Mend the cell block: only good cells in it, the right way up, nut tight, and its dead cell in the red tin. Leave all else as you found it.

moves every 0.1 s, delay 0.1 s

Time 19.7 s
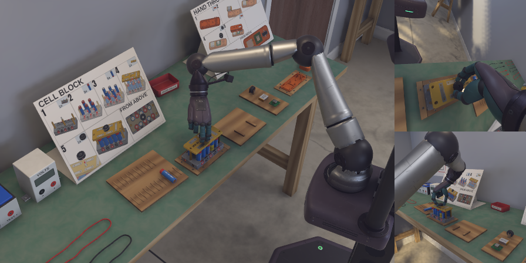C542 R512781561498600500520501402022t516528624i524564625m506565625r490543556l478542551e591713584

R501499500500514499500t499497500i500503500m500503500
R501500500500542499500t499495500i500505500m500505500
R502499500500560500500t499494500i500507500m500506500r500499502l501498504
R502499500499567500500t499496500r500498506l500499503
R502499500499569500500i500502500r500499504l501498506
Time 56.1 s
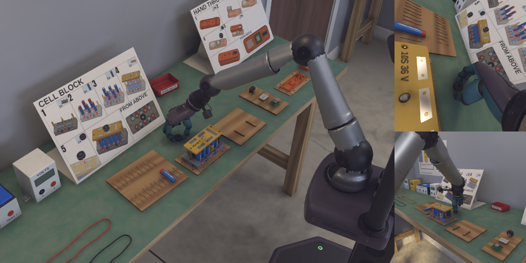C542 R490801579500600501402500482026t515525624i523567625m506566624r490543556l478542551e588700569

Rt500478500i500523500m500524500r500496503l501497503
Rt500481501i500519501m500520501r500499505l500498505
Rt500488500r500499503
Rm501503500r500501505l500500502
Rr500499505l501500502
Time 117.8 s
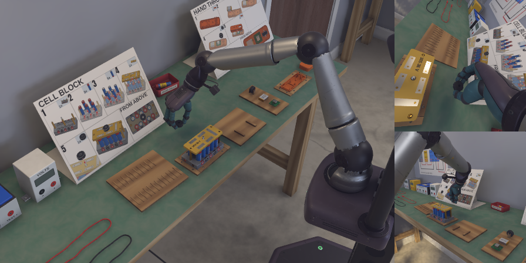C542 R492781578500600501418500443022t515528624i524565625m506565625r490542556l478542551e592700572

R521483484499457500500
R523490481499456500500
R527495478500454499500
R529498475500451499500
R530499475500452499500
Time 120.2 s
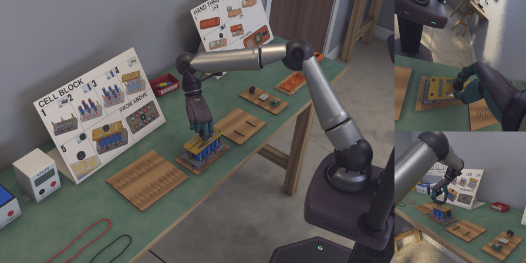C542 R512778561500600500539500408022t515528624i524565625m506565625r490542556l478542551e583709576

R501504500
R501503500
hold
hold
hold
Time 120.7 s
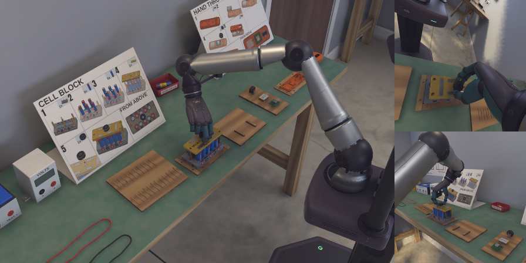C542 R512780561500600500539500408022t515528624i524565625m506565625r490542556l478542551e583710576

R502500500500506500500t501515496m499492497r500501500
R502500500500514500500t501514497i499492498
R501499500500532500500t501513497i499493498m500493498
R501499500500549500500t502512497i499494498
R501500501500562501500t502511498i499495499m500495499
R501500501500566501500t501509498i499496499
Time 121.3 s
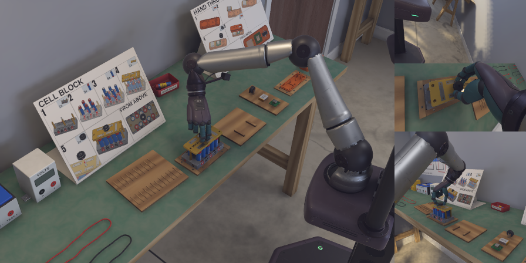C542 R512780561501600500508500400022t515527625i524565625m506564626r490543556l478542551e590705576

R501500501500567501500t501508498m500496498
R501500501500567500500t501507498i499497499r500500501l501499501
R502500500500567500500t501505499m500497499r500499502l501499502
R502500501500565501500t501507498m500496499r500499503
R502500501501558501500t502512498i499495499m500494499r500500501
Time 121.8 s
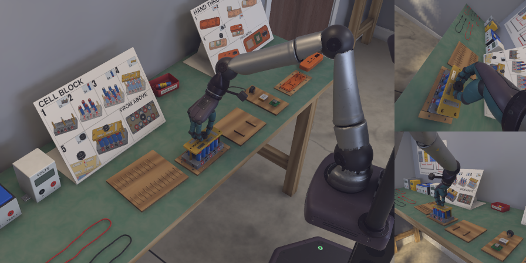C542 R512780561501600500420501440023t515527624i524565625m506565625r490542557l479541552e608688561

R502500501501550501500t502516496i499492498m500492497
R502500500501544500500t502517496i499491498m499491497r500501498l500501499
R502500500501539500500t501514496i499492498m499492497r500501498l500501498
R501500500500536500500t501511497i499493498m500493498r500501498
R501500500500534500500t501509498i499494499m500495499
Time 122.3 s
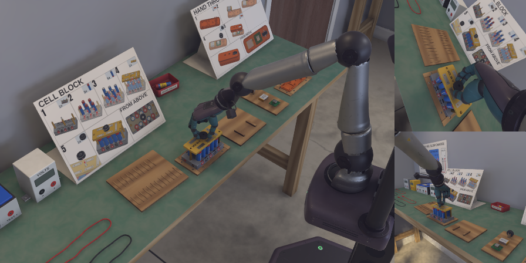C542 R513780561500600500402501518022t516528624i524565625m506565626r490543557l478542552e611680536

R501500500500534500500t501508499i499495499
R502500499501535500500t501507498
R502500500501538500500t501506499i499496499m500496499r500499501l500500501
R501500500501540500500t501505499i499497499m500497499r500499502l501499502
R501500500501545499500t501504499r500499503
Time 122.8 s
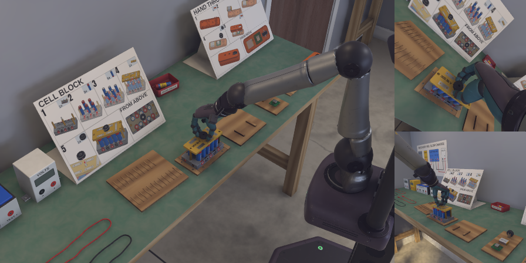C542 R513780561500600499421500561023t515528625i525565626m506565626r490543557l478542551e608680526

R501500500501554499500t501504499i499498499r500499503l501499503
R501500500501561499500r500499503
R501500500501566499500t501506499i499497500l500499502
R501500500501567499500t501510498i499495499m500495498r499500500
R501500500500567499500t501514497i499494499m500494498r500501498l500501498
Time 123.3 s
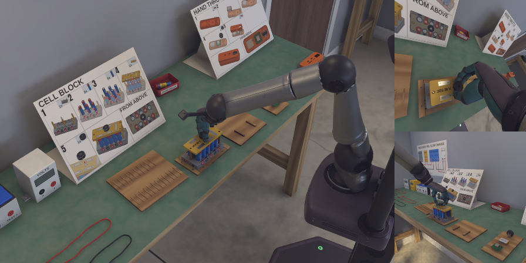C542 R513780561499600500490500599024t515526625i524565625m506564626r490541561l479540555e594685516

R501500499500567499500t502512498i499495499m500495498l501501498
R501500499500567499500t502509498i499497499m500496498r500501497l501501498
R501500499499555499500t501505499i500498499m500498499r500500499l500499500
R501499500499535499500t500499500i500499500m500499500r500499501l500499501
R501499500499504500500t500497500i500502500m500502500
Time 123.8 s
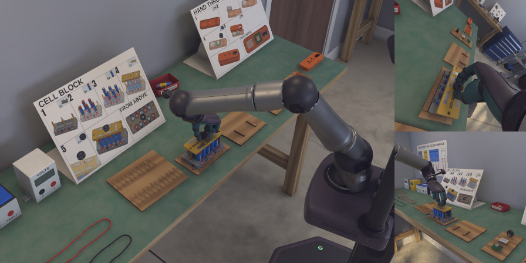C542 R512780561500600501577500564023t515527625i524565626m506565626r490542558l479541553e572699513

R501499500499471500500t501496500i500504500m500504500l500500501
R501499500499447500500t501493500i500508500m500508500r500500502l500500502e538471497
R501499500500435499500t501496500i500506500m500507500r500499503
R501499500500432499500t500499500m500504500r500498503
R501500499500431500500r500499503l500500502
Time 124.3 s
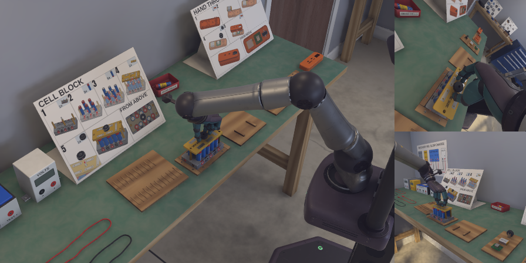C542 R512780561500600500548500588037t515520625i524572626m506572626r490541561l478540556e580693513

R501499499500430500500
R502500499500430500500r500500502
R502499499500436501500r500500502l500500502
R502499499500446501500
R501499500500455501500r500501501l501499502
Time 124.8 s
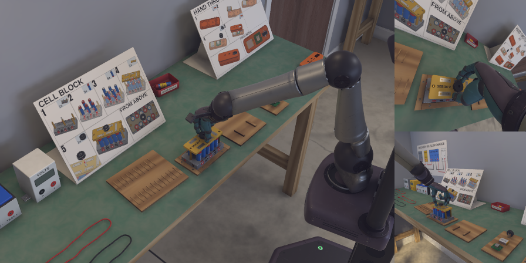C542 R512780561501600499450501586037t515521625i524572626m506573626r490540565l478540558e602682520

R501499500500460501500
R501499501500463501500
R501498501500465501500
R501498502500466501500
R501498501500466501500
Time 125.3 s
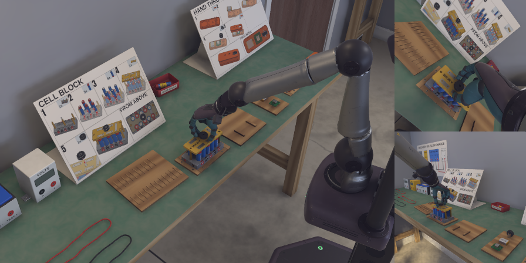C542 R513781560501600500409501541037t515521625i524572626m506573626r490540566l479539560e609680530

R501499501499464501500
R500499500499460501500
R500498500499457501500
R500498500499450501500
R500498500499441500500
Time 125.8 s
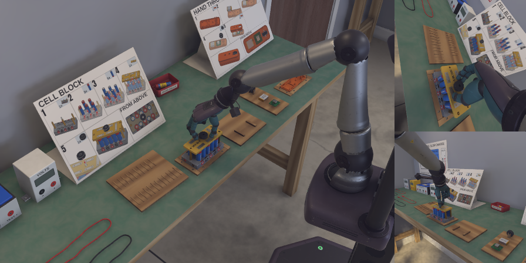C542 R513781561501600501401501486037t515521625i524572626m506573626r490540566l479539560e611682546

R500498500498435500500
R501498501498432500500
R502499501499431500500
R502500501499431500500t500504500i500497500m500496500
R501500501500431499500t500506500i500494500m500494500
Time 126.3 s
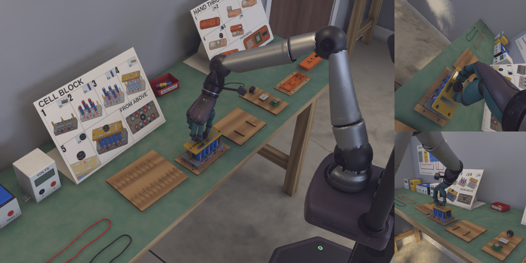C542 R512780560500600501454500411037t515521625i524572626m506573626r490540566l479539560e601694569

R501500501500432499500t500506500m500494500
R501500500500448499500t500505500i500494500m500494500
R502500500500470498500t500505498i499498499m500497498l500500499
Rt501511497i499495499m500495498r500500497l500500498
Rt501517495i499493498m500493497l501500497
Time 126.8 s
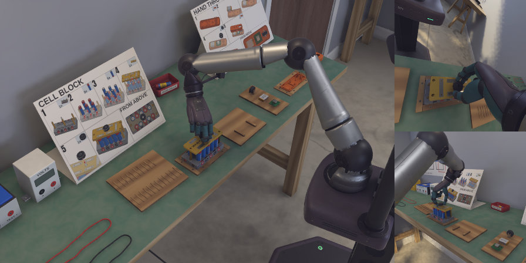C542 R512780561499600500537500407025t515527625i524566626m506566626r490540566l479539560e584708576

Rt501518495i499493498
Rt501518495i499492498m500492497r500500497l501500497
R501499500500504500500
R501499500500511500500r500500497l500500497
R501499500500527500500r499500497
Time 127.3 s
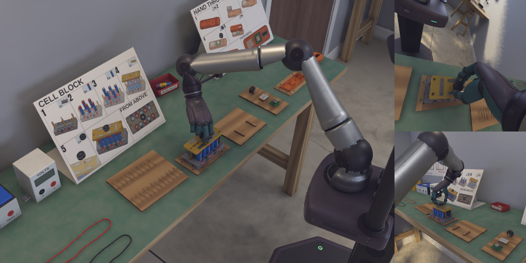C542 R512780561500600500538500408022t515528624i524566625m506565625r491540562l480539556e583709575

R501499500500545501500
R501499499500558501500r500501497l500501498
R501499500500565501500
R501499500500566500500
R501499500500567500500
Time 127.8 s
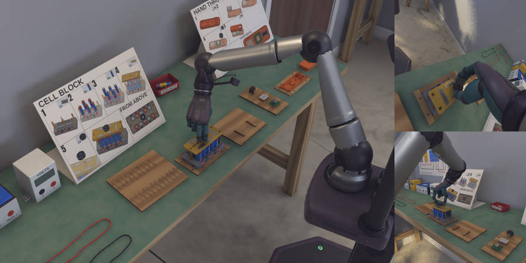C542 R513780561500600500474500403022t514528624i524565625m506565625r490541558l479540553e597699573

R501500500500566501500r499501499l500501499
R501500500500566501500
R501500500501560501500
R501500500501552501500r500501499l500501499
R501500500501544501500
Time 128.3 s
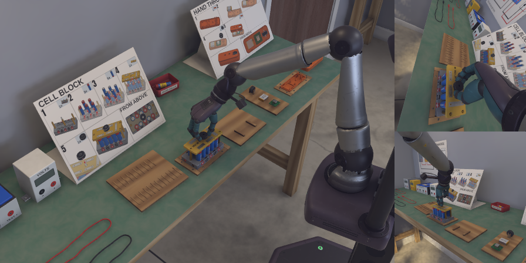C542 R513780561501600499405501469022t514528624i524565625m506565625r490542557l478541551e610684552

R501499500501540500500
R501499500500537500500t504517496r500501500
R500499500500535500500
R501500500500533501500
R501500500501534500500t503515496i499493498m500493498
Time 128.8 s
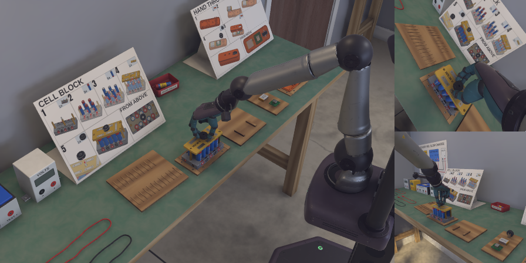C542 R513780560500600499406501534022t515528625i524565625m506565625r490543556l478542551e610680531

R501500500501537500500t502513496i499494498m500494498
R500499501501539500500t502511497i499495499m500495499
R500499501501543500500t502510498
R500500501500551500500t503512497
R500500501500559500500t503513496i499494498m500494498
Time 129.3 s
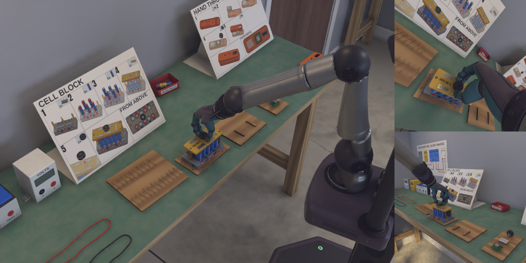C542 R513780560500600500439500580023t515528625i524566625m506566626r490543556l478542551e603681520

R501500501501565500500t503512497i499495498m500495498
R501500501501567499500t502510498i499496499m500496499
R501499501500567499500t502512497i499496499
R501500501499567499500t503516496i499494499m500494498
R501500500499567499500
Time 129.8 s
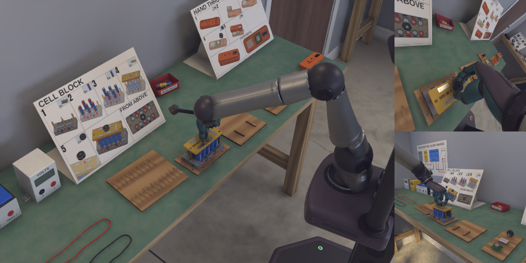C542 R512780561499600500521500598023t515527625i524565625m506565626r490543556l478542551e587689513

R501500500499563499500t502511497i499496499m500496498
R501500500499544499500t501503500i500499500m500499500
R502500500499519499500t500498500i500502500m500501500
R502500500499484499500t501496500i500504500m500503500
R502500500499456500500t501495500i500506500m500506500
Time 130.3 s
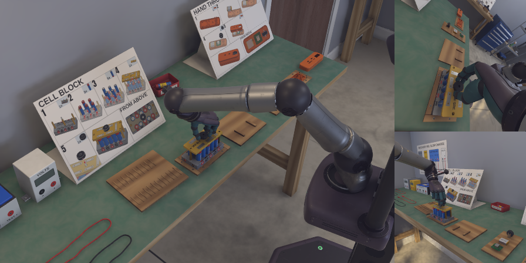C542 R512780561500600501583499555025t514526625i524565626m506566626r490543556l478542551e570701513

R502500500499438500500t501494500i500506500m500508500r500500503l500499501
R502499500499432500500t501497500m500504500r500499504l501498505
R501500499500431499500r500496505l500498504
R501500499500431500500t500501500r500498506l501498504
R501500498500431500500r500500504l500499505
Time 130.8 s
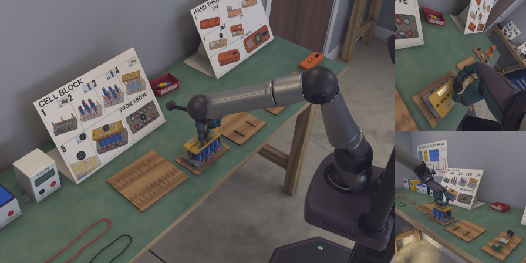C542 R513780561500600500517500599037t515520625i524572625m506573626r490542560l479540554e587689513

R502500499500433500500r500501503
R502499499500442501500r500500502
R501499500500452501500
R501499500500459501500r500499501
R501499501500462501500
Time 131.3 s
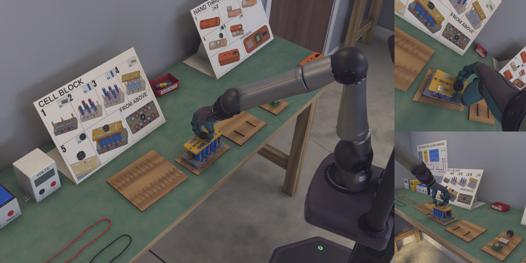C542 R513780560501600500431501572037t515521625i524572625m506573626r490541565l478539559e605681522

R501499501500464501500
R501499502500466501500
R501498501499466501500
R501498501499465500500
R501498500499461500500
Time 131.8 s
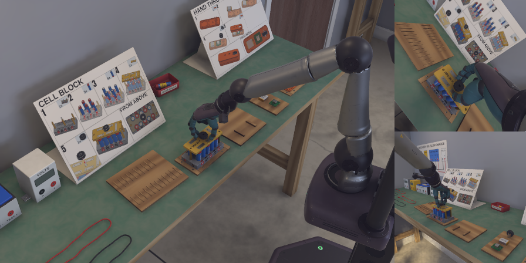C542 R513781561501600501402501521036t515521625i524572625m506573626r490540566l478539559e611680537

R500499500499458501500
R500498500499453501500
R500498500498445501500
R500498500498438500500
R500499500498433500500
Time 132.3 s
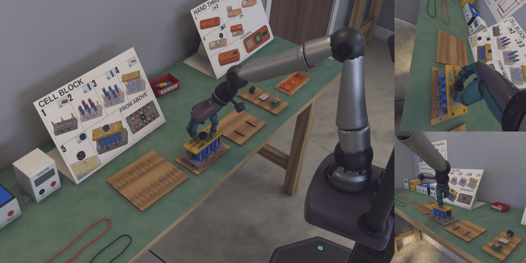C542 R513780560501600501408501461036t515521625i524572625m506573626r490540566l478539559e609684552

R501499501499432500500
R502499501499431500500
R502499501499431500500t500506500i500495500m500494500
R502500501499431499500
R501500500500440498500t500506500i500495500m500494500
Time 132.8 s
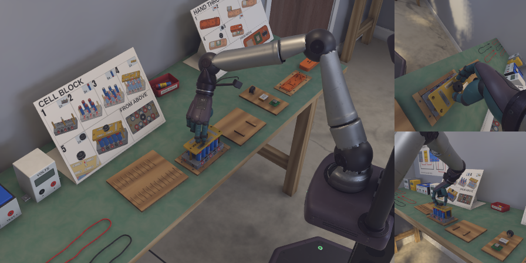C542 R512780561499600501485500401035t515522625i524572625m506572626r490540566l478539559e595699573

R501500500500461498500t500502499i500499499m500498499
Rt500507498i499497499m500496498r500500499
Rt501514496i499494498m500494497r500500497l501501498
Rt501515496i499493499m500494498
Rt501515496m500494498r500500497l501501497
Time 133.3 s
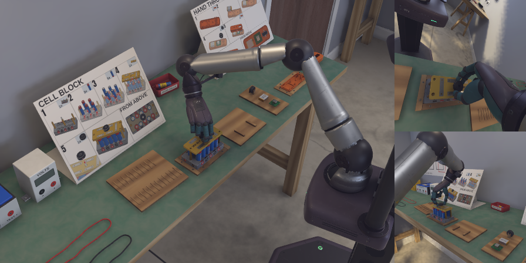C542 R512780561500600500539500408024t515527624i523567625m506566625r490540565l478539559e583709575

R502499500500502500500r500500497
R502499500500508500500l500500498
R502499500500519500500r500500497l500500498
R501499500500538500500t502516495i499494498m499493497l500500498
R501499499500554500500t503517495r500501497l500501498
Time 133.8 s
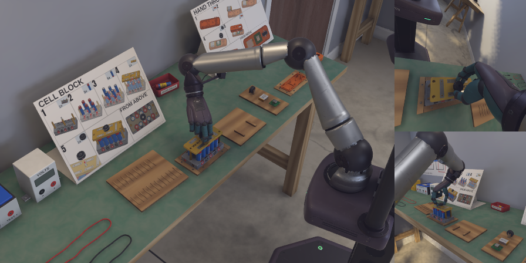C542 R512780561500600500526500403023t514528624i524566625m506565625r490540560l479540555e585708575

R501499499500563500500l500501498
R501499499500566501500t503516496i499493498m500493498l500501498
R501499500500567501500r499501498l500501498
R501499500500567501500
R501500500500567500500
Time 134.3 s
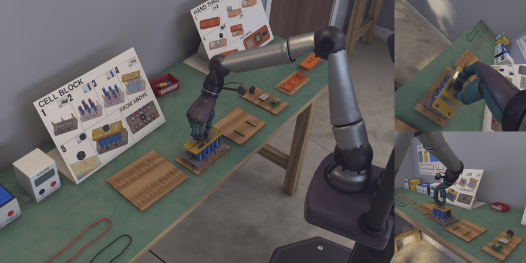C542 R512780561501600500430500429023t515528624i523566625m506565625r490541556l478542551e606690563

R501499500501564501500m500494498r500502499
R501499500501556501500
R501500500501548501500
R501500500501542500500
R501499500501538500500
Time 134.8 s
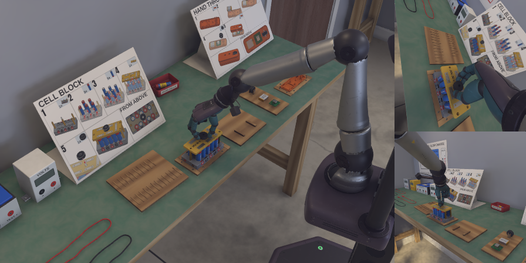C542 R513780561501600500400501498023t515528624i523566625m506565625r490543556l478542551e611682545

R501499500501535501500
R501499500500534501500
R501500500500534501500
R501500500500536500500
R501500500501538500500
